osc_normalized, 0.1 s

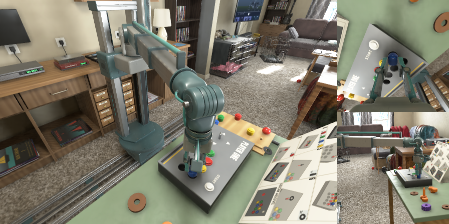R 845 -394 99, 0 0 -100, -81 -59 0, 24. Base. Camera 1004 -672 513, -57 60 -57, 72 69 1

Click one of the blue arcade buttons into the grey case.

[0.000, 0.000, -0.044, 0.000, 0.000, 0.000, 0.75, 0.000, 0.000, 0.000]
